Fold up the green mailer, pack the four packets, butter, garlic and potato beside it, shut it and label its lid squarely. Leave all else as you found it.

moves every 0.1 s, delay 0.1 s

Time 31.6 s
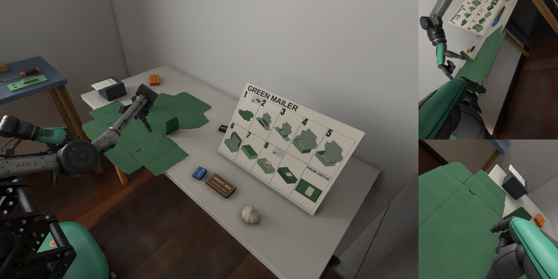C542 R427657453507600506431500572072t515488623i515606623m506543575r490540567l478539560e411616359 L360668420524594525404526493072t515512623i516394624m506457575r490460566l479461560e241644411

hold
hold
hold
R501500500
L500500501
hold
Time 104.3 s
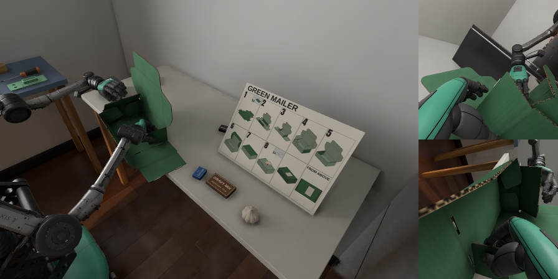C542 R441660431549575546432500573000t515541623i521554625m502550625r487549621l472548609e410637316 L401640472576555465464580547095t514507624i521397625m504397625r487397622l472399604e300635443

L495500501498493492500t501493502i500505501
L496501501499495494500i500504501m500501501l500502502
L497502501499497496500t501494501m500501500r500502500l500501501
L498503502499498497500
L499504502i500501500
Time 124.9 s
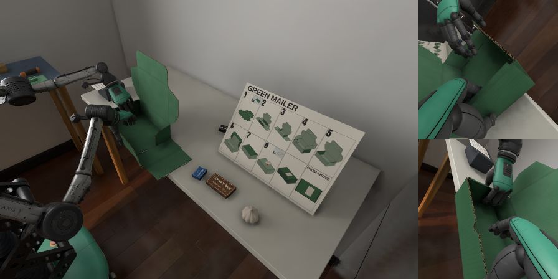C542 R414652430511599509495492600096t516488623i521605624m504606625r487607622l472604602e403642327 L401661477513599509439501579004t517459621i521440624m505440624r487440620l473440609e311617452

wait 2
Lt500478490i499517493m500509496r500501500l500502500
hold
L500499500501500500500t499480491i499516494
L501500500506500493500t498484494i499513496m501507497l501502499
L501501500512500484500t498485494
L500502500516500479500t498485494
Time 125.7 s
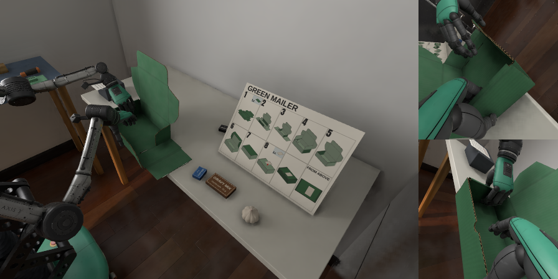C542 R415652430511599509495492600096t516488623i521605624m504606625r487607622l472604602e403642327 L402661477520597515439500579004t516460623i521441625m504441625r487440620l473443609e305622452

L500503500517500478500t498486495i500511496l501501500
L500504500515500480500t498488495i500510496m500505497r500500501
L501505501512500484500t499489496i500508497r500499501
L501508501509500489500t499489496m500504498l500501500
L501510501506500493500t500490496i499506498r500501500
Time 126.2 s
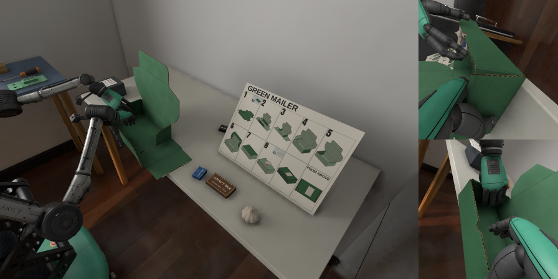C542 R414652430511599509495492600096t516488623i521605624m504606625r487607622l472604602e403642327 L403662478549578538439500579005t514462623i521442624m504442624r487440621l473443609e290632449

L500513501
L500517501
L500518501t502488496m500502499l500502499
hold
L499516502502501498500t503489497m500502500
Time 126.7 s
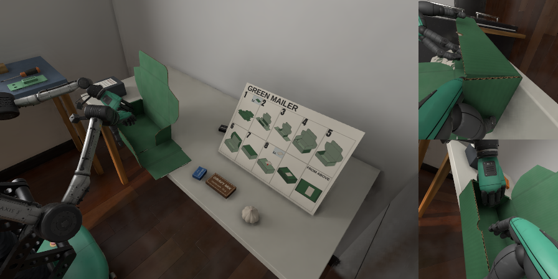C542 R414652430511599509495492600096t516488623i521605624m504606625r487607622l472604602e403642327 L404662478551576540438500579005t514463623i520443624m504442624r487441621l473443609e290633449

Li500505499l500501500
hold
hold
hold
hold
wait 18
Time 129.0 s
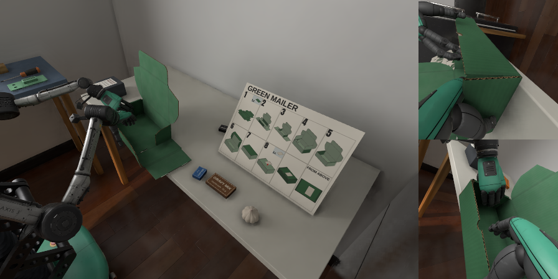C542 R414652430511599509495492600096t516488623i521605624m504606625r487607622l472604602e403642327 L404662478552576540438500579005t514462623i520443625m504442625r487441621l472443609e290633449

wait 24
R495499497500498500500 L500512501
R489494491500497500500 L500508501t504479491i500511496m500505498r500502499
R489475487 L500507501t506466482i499518492m501509496r501504499l500502499
R492459485 L498507500502500498500t506463478i499520490m501510495
R495463489 L491507499501497498500t506462478i500521490m501511495l500503499
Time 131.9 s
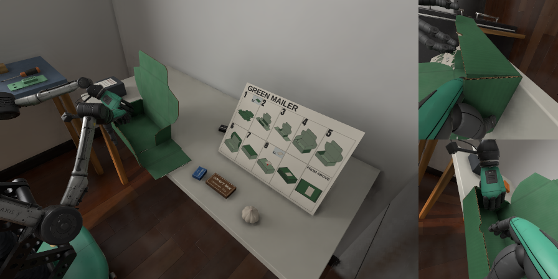C542 R410642425511599510492491599096t516488623i521605624m504606625r487607622l472604602e405641325 L404662478551575541438500579003t514461623i520443625m504443625r488442621l472443609e289633449

R498478493 L484507497501495498500r500504499
R499491498 L478507497501494498500i500521490l501503499e470505498
R499497500 L477507497501494498500t505470485i502518492m500508496r500503499l501502500
L484507498501496499500t502489496i501506498m500503499r501500500l501500500
Lt501500500i501500500m500499500r500498500l500498500
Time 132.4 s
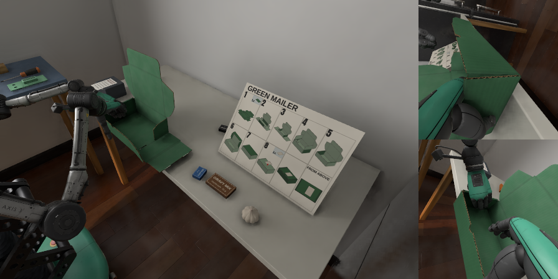C542 R409636423511599509492492599096t516488623i521605624m504606625r487607622l472604602e406639327 L395662477548575546431500572004t513462623i516443624m504443624r488443621l472445609e278634448

Lt501501500i501499500m500498500r500497500l500497500
Lt501501500i501498500m500498500r500497500l500497500
Lt501502500i500498500m500498500r500497500l500497500
L499507502501500499500t501507500i501494500m500495500r500494500l500493500
L499507502t501512500i501487500m500490500r500490501l500491500
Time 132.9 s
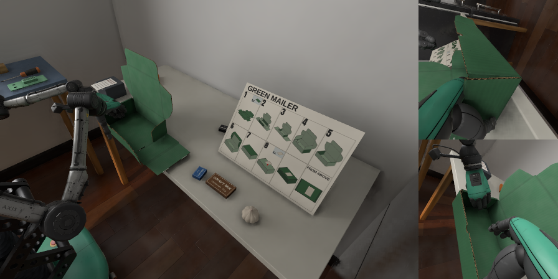C542 R409636423511599509492492599096t516488623i521605624m504606625r487607622l472604602e406639327 L394662476548575546431500572012t514466623i518439625m504439625r488438621l472439609e278634448

Lt501510500i502488500l500490500
Lt501506501i502495501l500492500
R502501496 L499504502500500500500t501504501m500497501r500497500l500494500
R510505474501500499500 L499490502496500504500t500508501i501496501m500493501r499493500l500491500
R519508449502499499500e494506445 L500474503492499509500t500510500i501491500m500490500r499490500l501489500
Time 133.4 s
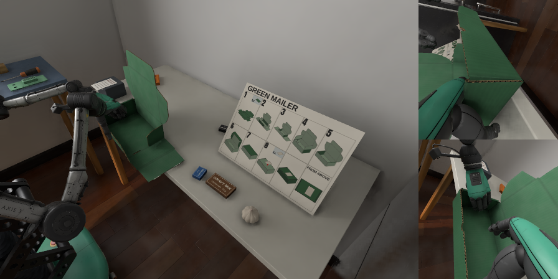C542 R411637419512599510492491599096t516488623i521605624m504606625r487607622l472604602e406640322 L394661477546577544430500572035t515478624i520428626m504428626r488428622l472426609e278634449

R523510435502499498500e489503431 L501462501489499511500
R523510433502499498500e483498429 L502460499488499512500t500499500i500501500m500501500r500501500l500501500
R521509438502499498500e478495436 L505462498487499513500t500503500i500498500m500498500r500498500l500498500
R519508447502499498500e475495448 L511466495485498514500t500508500i500492500m500492500r500492500l500492500
R512506466 L527476483481497518500t500515500i500486500m500485500r500485500l501490499
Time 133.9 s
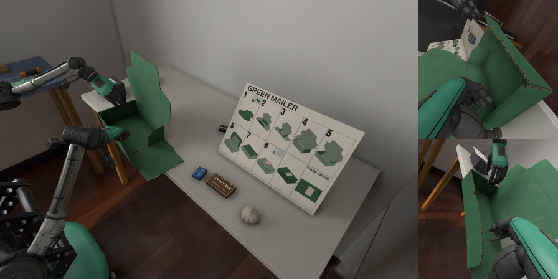C542 R423642387515598515490486599096t516488623i521605624m504606625r487607622l472604602e397639288 L396642475526593525429501570053t515487624i521419626m504419625r487419622l472415609e294622456

R506503485 L542487469480497520500t500517500i500484500m500483500r500483500l500489497
R503502496 L545505463486498514500t500517500i500485500m500483500r500483500l500488495
L538524465t500514498i500489499m500486499r500486499l499488495
L522543478i500492498l500492496
L508551491m500496500l500496498
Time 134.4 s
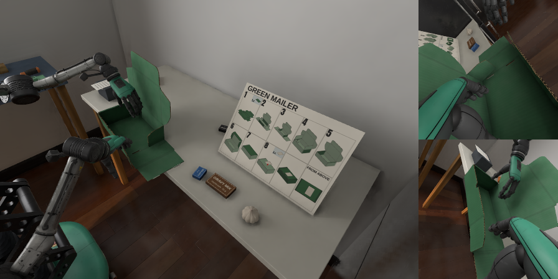C542 R425643383515598515490486599096t516488623i521605624m504606625r487607622l472604602e395639285 L414648459506600506427500568096t515510623i521399626m504395625r487394621l472397603e318616449

R499499500 L500537499l500498499
L499515500
L500502500
L500500500500500500500
hold
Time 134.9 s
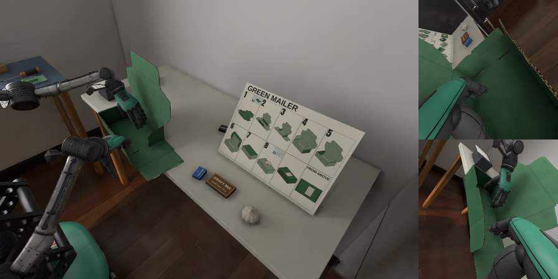C542 R425643383515598515490486599096t516488623i521605624m504606625r487607622l472604602e395639285 L414658458506600506427500568096t515512623i521397625m504393625r487394621l472395602e317620447

hold
hold
hold
hold
R499499499
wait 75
L499510495500505500500
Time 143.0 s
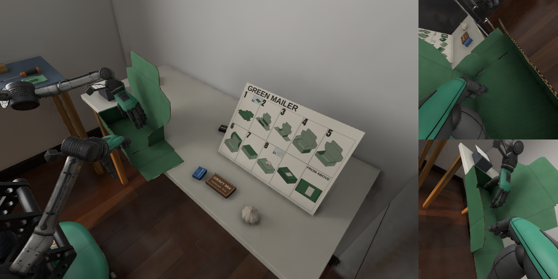C542 R424643383515598515490486599096t516488623i521605624m504606625r487607622l472604602e395639285 L414658459506600506427500568096t515512623i521396625m504393625r487394621l472395602e317620447

L499519492501509501500
L499521493502507502500
L501516496504503503500
L502509500503499502500
L502508503501495502500
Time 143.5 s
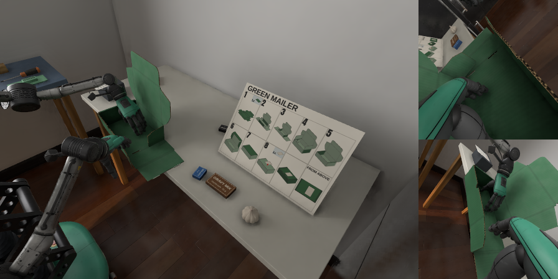C542 R424642383515598515490486599096t516488623i521605624m504606625r487607622l472604602e395639285 L414664456505599509433497574096t515512623i521396625m504395625r487394621l472395602e320620445

R501501501 L503508505501493502500
L504509506502493502500i500498499m498499501
L503514505502495503500i500498499m497500501
L501519503i500497499
L499520503m496501502
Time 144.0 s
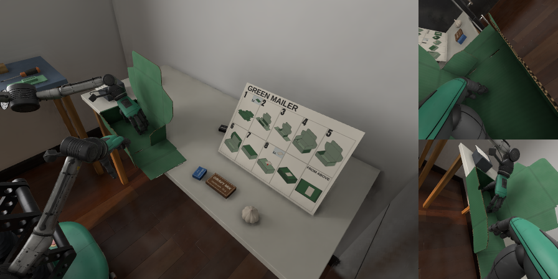C542 R424642382515598515490486599096t516488623i521605624m504606625r487607622l472604602e395639285 L416665457506600508428499569096t515512623i521396625m507393624r487394621l472395602e320620445

Lm495501503
L500518503
Li501498499m494503504
Lm494503504
Li501499500
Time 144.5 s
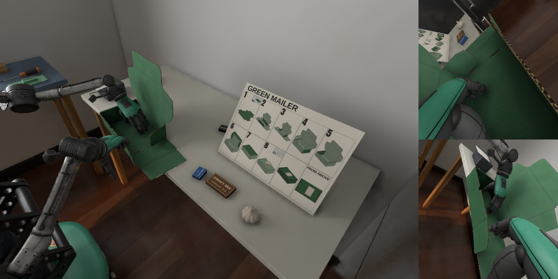C542 R424642382515598515490486599096t516488623i521605624m504606625r487607622l472604602e395639285 L415665457508599507428501569096t515512623i521394624m507392624r487394621l472395602e319621445

Lm493503504
hold
Li499500500m492503503
Li499501500m492503503
Lm492503503
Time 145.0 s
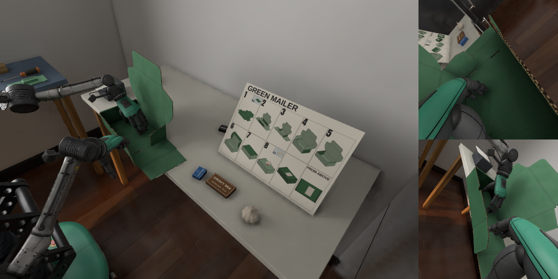C542 R423642382515598515490486599096t516488623i521605624m504606625r487607622l472604602e395639285 L415665457508599507428501569096t515512623i521393624m505393625r487394621l472395602e319621445

Li500501500
Lm500508503
Lt501500500m500509503
Lm501510503
Lm502511503
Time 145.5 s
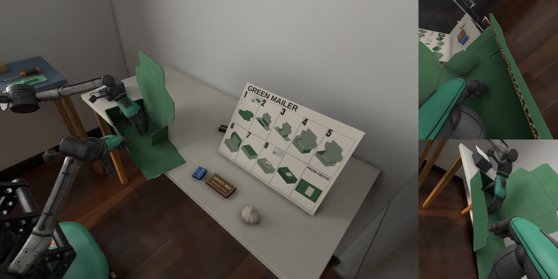C542 R424642382515598515490486599096t516488623i521605624m504606625r487607622l472604602e395639285 L416665457509599508427501569096t515512622i521394624m499389625r487394621l472395602e319621445

Lm503512503
Lm503513503
Lt502499500
Lt502498500i500501500m503514503
Li500502500m503515503
Lt501497501i500504501m504516504
Lt501495501i500506502
Li500507503m504517504
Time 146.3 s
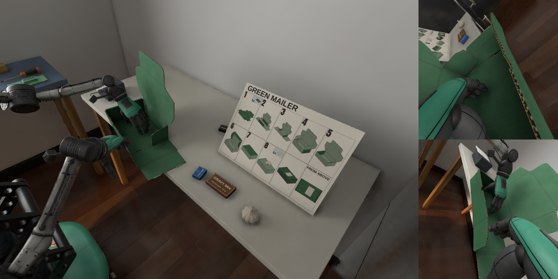C542 R424642382515598515490486599096t516488623i521605624m504606625r487607622l472604602e395639285 L417665457508599508427501568096t516511622i521395624m500390624r487394621l472395602e319621445

Lt500496501i500509503m505517504
Li500509502m505518503
Li499509502m506518503
Lm506518503
Li499509502
